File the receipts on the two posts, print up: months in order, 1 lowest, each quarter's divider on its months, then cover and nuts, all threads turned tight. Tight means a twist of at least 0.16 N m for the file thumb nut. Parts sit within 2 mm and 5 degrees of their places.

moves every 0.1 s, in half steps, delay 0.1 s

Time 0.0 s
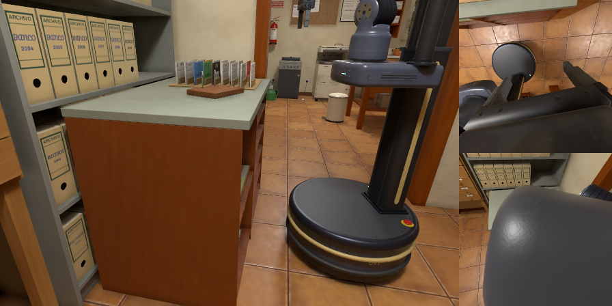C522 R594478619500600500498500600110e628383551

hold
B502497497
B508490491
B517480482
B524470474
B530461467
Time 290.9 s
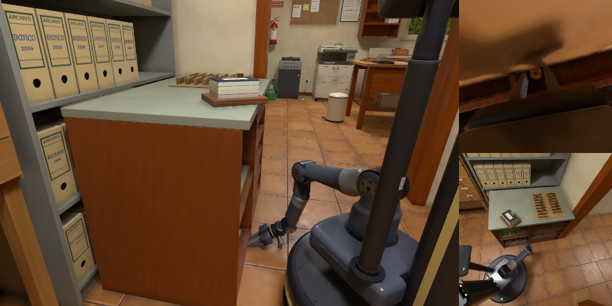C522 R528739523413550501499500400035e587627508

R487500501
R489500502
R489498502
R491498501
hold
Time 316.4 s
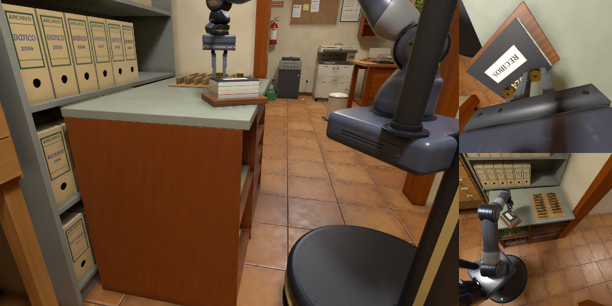C522 R494526491500600500402500520023e565436457

R502498499500608500500
R502498499500606500500
R502498499500606500500
R502498499500608500500
R502498499500608500500
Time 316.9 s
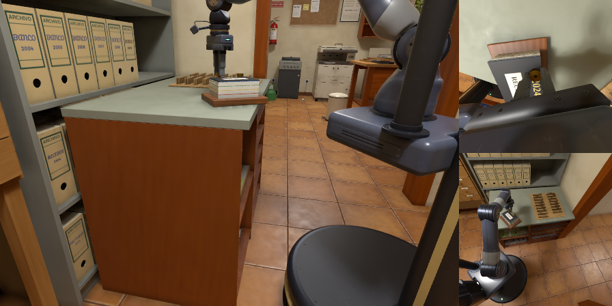C522 R494526491500600500466500594023e565435457

R502498499500606500500
R502498499500606500500
R502498499500606500500
R502498499500608500500
R502498499500608500500
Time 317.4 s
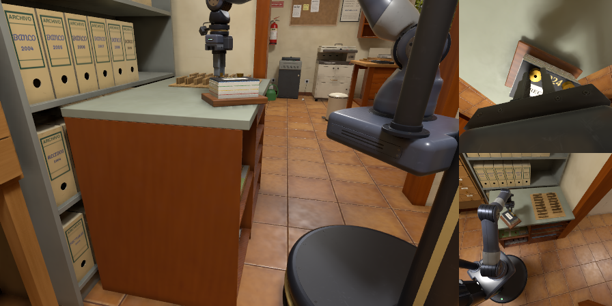C522 R494526491501600500555500584023e565436457

R502498499500608500500
R502498499500606500500
R502498499500608500500
R502498499500608500500
R502498499500608500500
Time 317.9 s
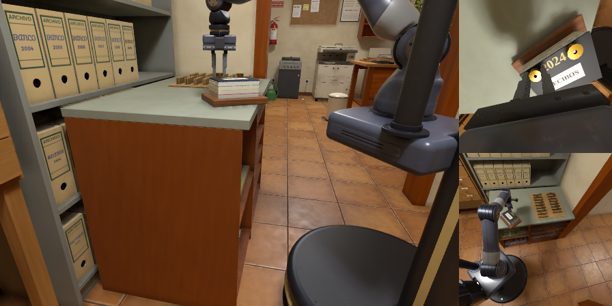C522 R494526491501600500599499486023e565436457

R502498499500606500500
R502498499500606500500
R502498499500608500500
R502498499500608500500
R502496499500608500500
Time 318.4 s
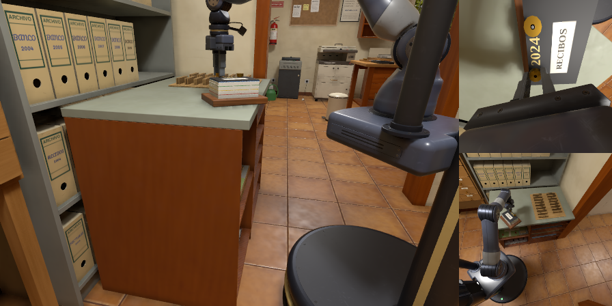C522 R493526491500600500540500408023e565436457

R502496499500600500512
R502498499500560500500
R502498499500520500500
R504498500500504500500
hold
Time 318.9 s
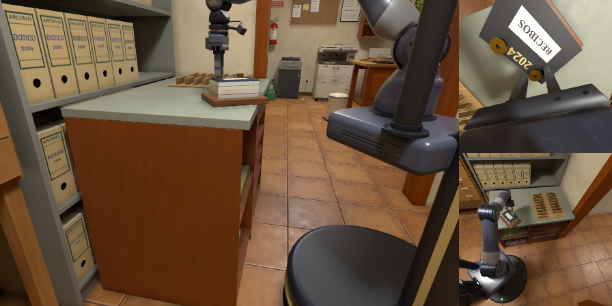C522 R493526491500600500483500402035e565436457

hold
R502500499
hold
hold
R502498499500450500500
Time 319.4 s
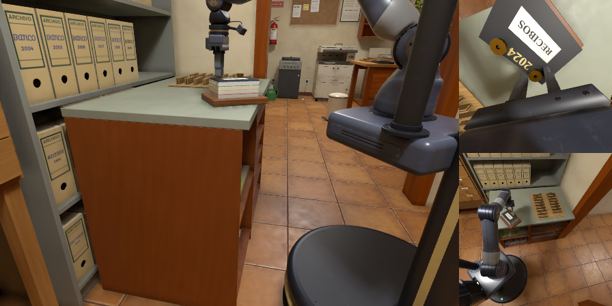C522 R494526491500600500482500402035e565436457

R502498499500402500500
R502498499500386500500
R502498499501384502500
R502498499501384502500
R504498500500384500500
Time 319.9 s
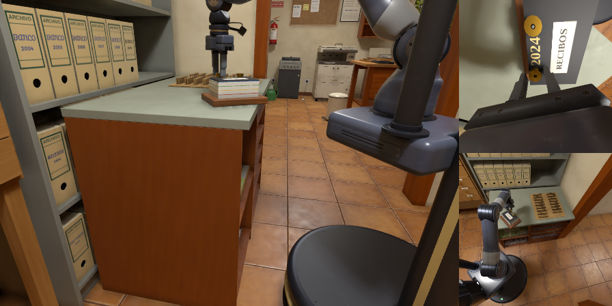C522 R493526491500600500568500426035e565435457

R503498501500384500500
R502498499500384500500
R502498499500384500500
R502500499500386500500
R503500501500384500500
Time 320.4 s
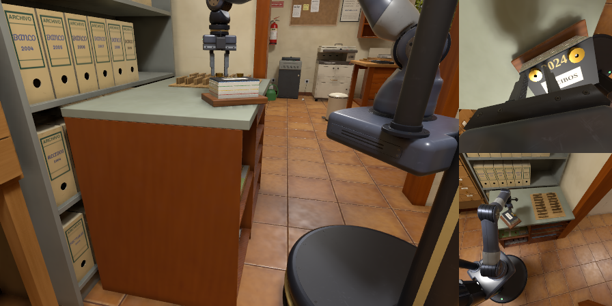C522 R494526491500600500596500528035e565435457

R502498499500386500500
R502498499500386500500
R502498499500384500500
R503498501500384500500
R503498501500382500500
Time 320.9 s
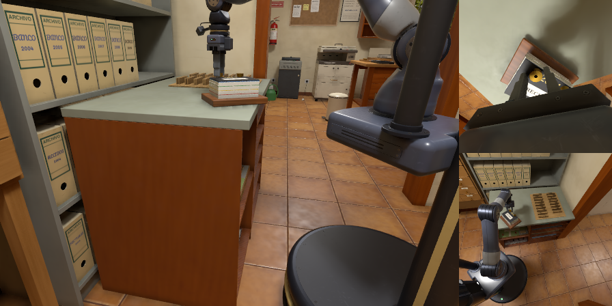C522 R493526491500600500519500598035e565436457

R502498499500386500500
R502498499501386502500
R503498498501384502500
R503498498500384500500
R502498499500384500500
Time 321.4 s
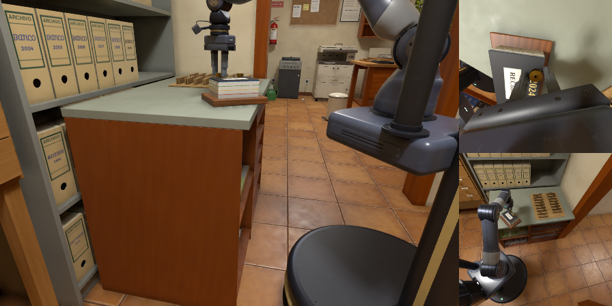C522 R494526490500600500415500552035e565435457

R503498501500384500500
R503498501501384502500
R502498499501384502500
R502498499500386500500
R502498499500394500465
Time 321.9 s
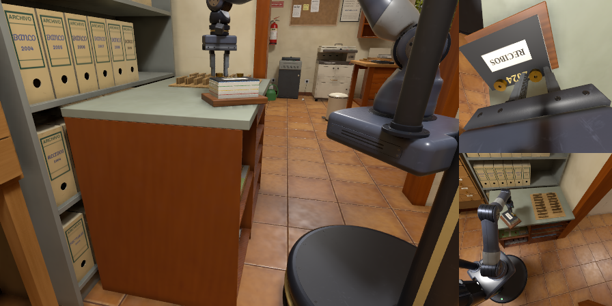C522 R494526490500600500410500457035e565435457

R502498499500432500500
R502498499500476500500
hold
hold
hold
R502498499501546502500
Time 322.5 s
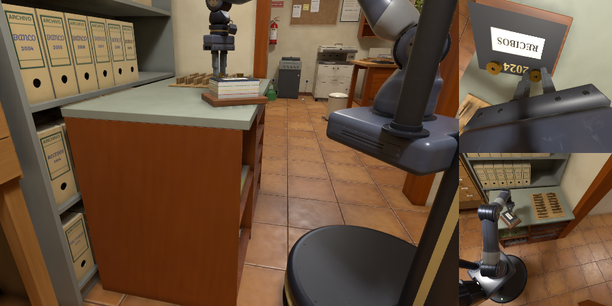C522 R494526491501600500435500424024e565436457

R502498499501592502500
R502498499500606500500
R502498499500606500500
R502498499500606500500
R502498499500608500500
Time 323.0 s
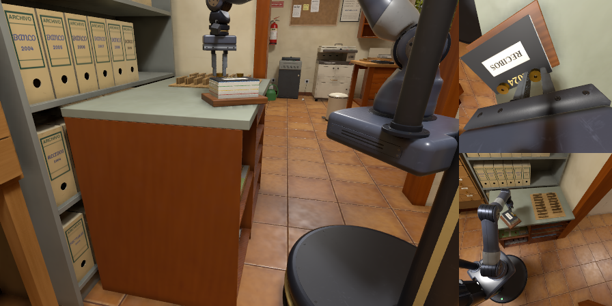C522 R494526491500600500401500489023e565435457

R502498499500608500500
R502498499500608500500
R502498499500608500500
R502498499500606500500
R503498498500608500500
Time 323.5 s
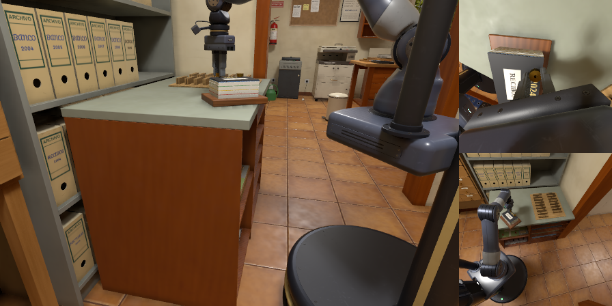C522 R494526491501600500439500579023e565436457

R503498498500608500500
R503498498498608501500
R503498498498606501500
R503498498500606500500
R503498498500606500500
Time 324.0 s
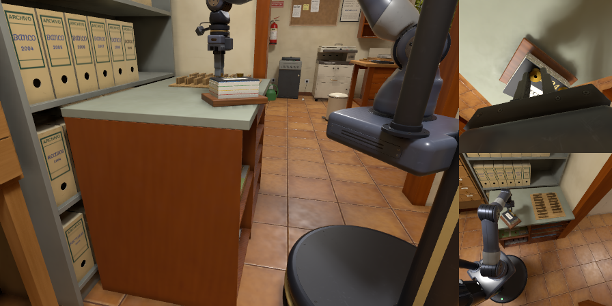C522 R494526491500600500546500589023e565435457

R503498498500608500500
R503498498500608500500
R503498498498608501500
R503496498500608500500
R503496498500608500500
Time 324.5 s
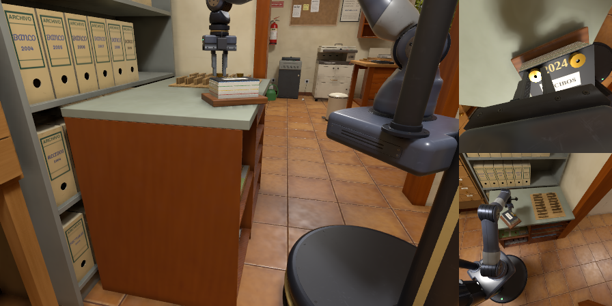C522 R494526491500600500600500507023e565435457

R502496499498606501500
R502496499500606500500
R502496499500606500500
R502496499500606500500
R502496499500606500500
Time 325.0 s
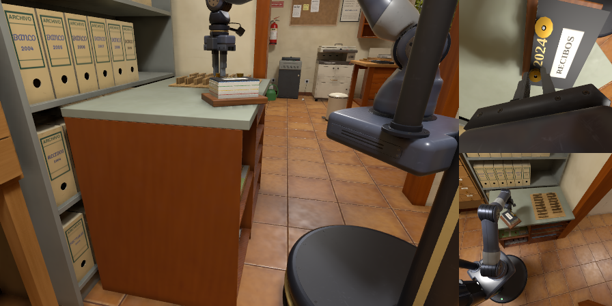C522 R494526491500600500565500424023e565436457

R502496499500608500500
R502496499500600500512
R502496499500562500500
R503498498
hold
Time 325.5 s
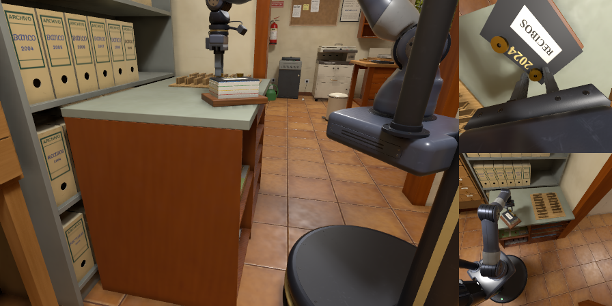C522 R493526491500600500484500401035e565436457

hold
hold
R502500499500452500500
R502500499500402500500
R503500501501386502500
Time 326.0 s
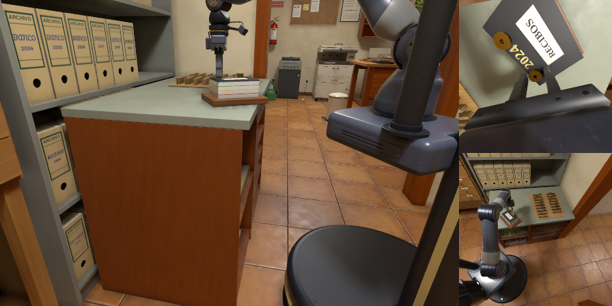C522 R494526490501600500508500400035e565436457

R503498501499386503500
R502498499500384500500
R502498499500384500500
R502498499500384500500
R503498501500384500500
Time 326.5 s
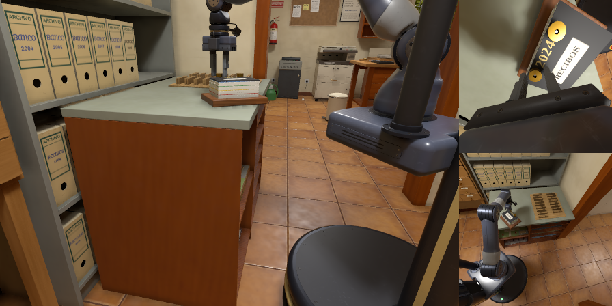C522 R494526491500600500593500462035e565436457

R502498499500384500500
R502498499500384500500
R502498499500386500500
R503498501500386500500
R503498501500386500500
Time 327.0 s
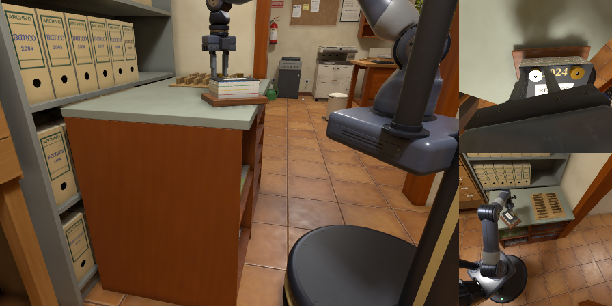C522 R494526491500600500575500566035e565436457

R502498499500384500500
R502498499500384500500
R503498498500384500500
R503498498500386500500
R502498499501386502500
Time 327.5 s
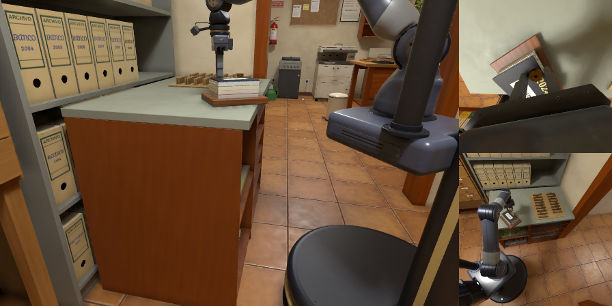C522 R494526490501600500475500597035e565436457

R503498501501384502500
R503498501500384500500
R502498499500384500500
R502500499500386500500
R502498499500384500500
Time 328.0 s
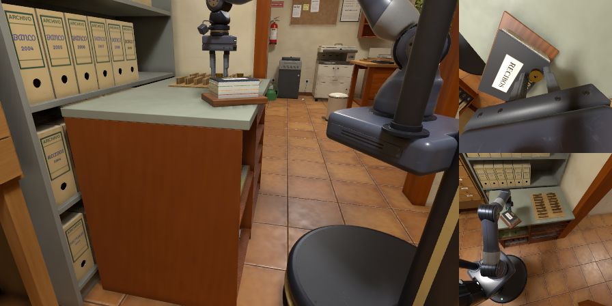C522 R494526491500600500402500521035e565436457

R502498499500384500500
R502498499501384502500
R503498501501392502465
R503498501500432500500
hold
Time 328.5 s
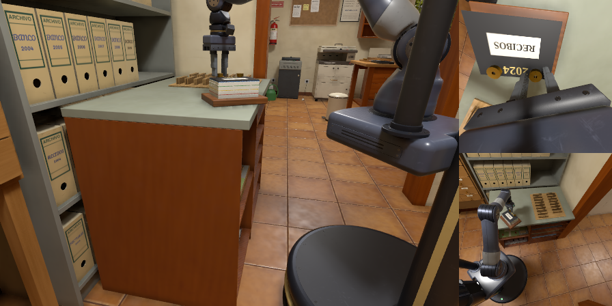C522 R494526491500600500431500427028e565435457

hold
R502498499500500500500
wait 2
R502498499500546500500
R502498499500592500500
R502498499500606500500
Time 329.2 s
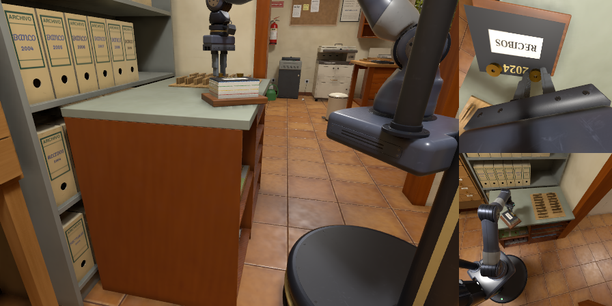C522 R494526491500600500425500434023e565436457

R502498499500606500500
R502498499500606500500
R502498499500608500500
R502498499500608500500
R502498499500608500500
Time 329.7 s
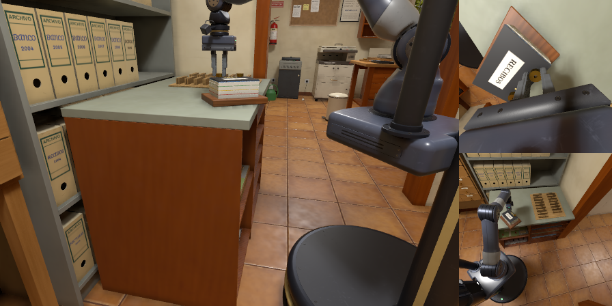C522 R494526491500600500408500540023e565436457

R502498499500606500500
R503498498500606500500
R503498498500606500500
R503498498500606500500
R503498498500606500500
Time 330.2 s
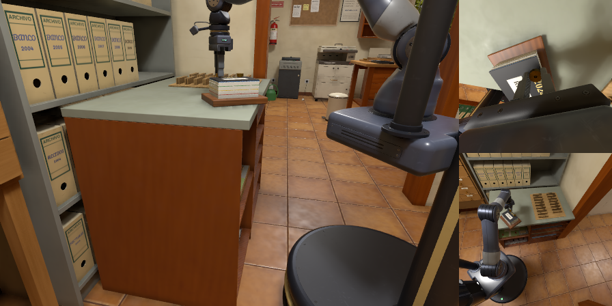C522 R493526491500600500486500599023e565436457

R503498498500608500500
R503498498500608500500
R503498498500608500500
R503498498498606501500
R503498498498608501500
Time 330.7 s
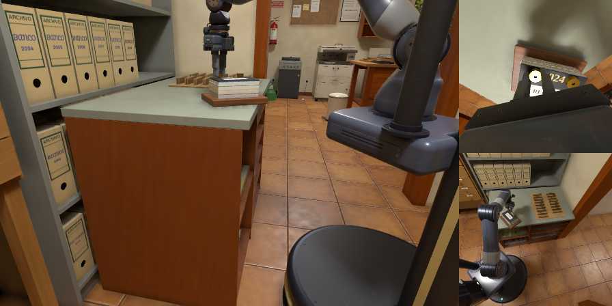C522 R493526491500600500570500571023e565436457

R503498498500608500500
R503498498500608500500
R503498498498606501500
R503498498498608501500
R503498498500608500500
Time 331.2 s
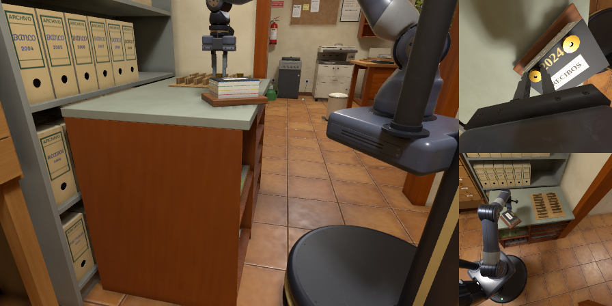C522 R494526491500600500594500467023e565436457

R502498499500608500500
R502498499500606500500
R502498499500606500500
R502498499500608500500
R502498499500600500512
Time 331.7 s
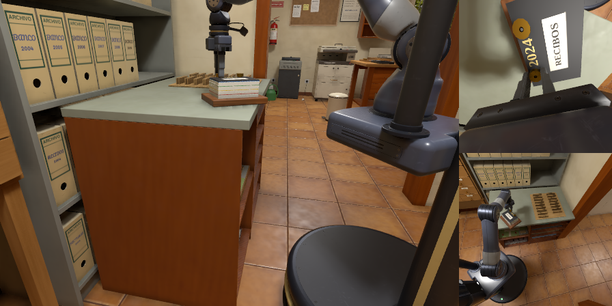C522 R494526491500600500530500405023e565436457

R502498499500560500500
R502498499500520500500
hold
hold
hold
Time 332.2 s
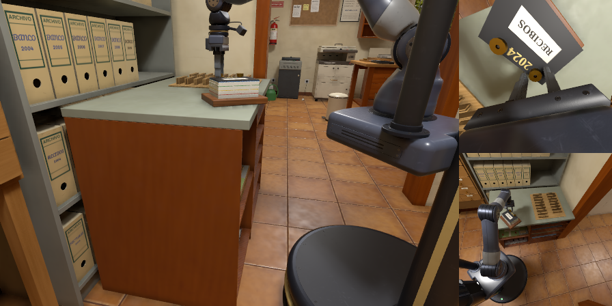C522 R493526491501600500483500401035e565436457

R503498498500452500500
R503498498500402500500
R502498499500386500500
R503498501498386501500
R503500501498386501500
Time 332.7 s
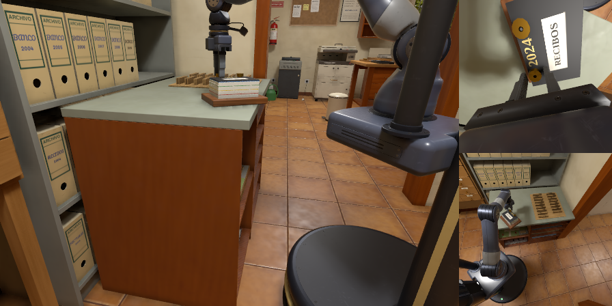C522 R494526491501600500559499419035e565436457

R503498501501384502500
R502498499501384502500
R502498499500384500500
R502498499500386500500
R502498499500386500500
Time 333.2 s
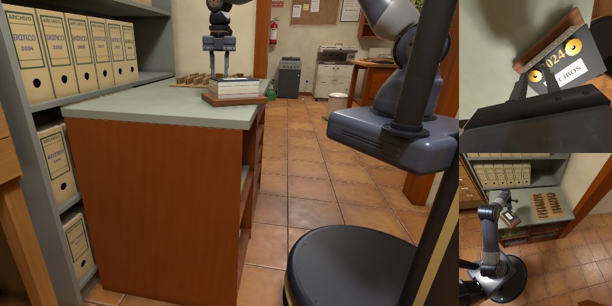C522 R494526491500600500599500517035e565436457

R502498499500386500500
R502498499500384500500
R504498500500384500500
R504498500500386500500
R502498499500386500500
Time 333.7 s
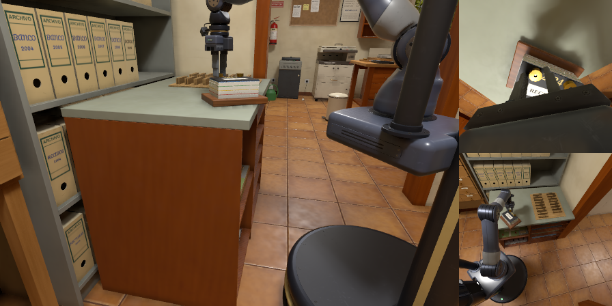C522 R494526491501600500529500596035e565436457

R502498499501386502500
R502500499501384502500
R503498501500384500500
R500498500500384500500
R502498499500384500500
